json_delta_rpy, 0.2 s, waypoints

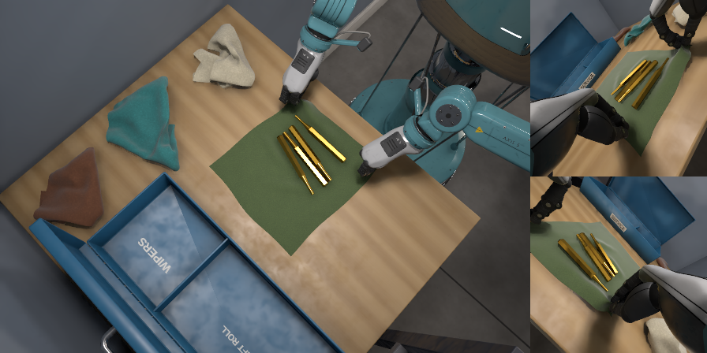R 437 -198 885, -1 -1 -100, 100 9 -1, 0, tips 14 43 123, 19 55 125, 4 52 124. L 446 19 885, -2 0 -100, -95 32 2, 0, tips 13 -40 124, 22 -48 125, 4 -50 125. Base. Camera 821 64 1773, -21 -20 -96, -70 72 1

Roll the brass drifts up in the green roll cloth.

{"right": {"grip": 0.01, "thumb": {"thumb_x": 4.6, "thumb_y": 27.9, "thumb_z": -14.4}, "index": {"index_x": 0.8, "index_y": -21.2, "index_z": -10.2}, "middle": {"middle_x": 0.6, "middle_y": -8.4, "middle_z": -4.3}}, "left": {"position": {"x": 0.0, "y": -0.7, "z": 0.0}, "rotation": {"roll": 0.0, "pitch": 0.0, "yaw": -1.0}, "thumb": {"thumb_x": 1.0, "thumb_y": -1.0, "thumb_z": -1.0}, "index": {"index_x": 1.1, "index_y": -5.9, "index_z": 2.0}, "middle": {"middle_x": 0.0, "middle_y": -1.0, "middle_z": 0.5}}, "base": {"forward": 0.1, "left": 0.0, "turn_left": 0.0}}
